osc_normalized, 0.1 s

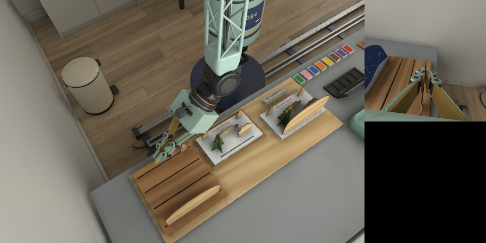R 496 -700 105, 0 -71 -70, -100 0 0, 2. Camera 895 -783 965, -47 21 -86, 54 84 -8

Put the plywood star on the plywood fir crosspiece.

[0.034, 0.114, 0.068, 0.000, 0.000, 0.000, 1.00]
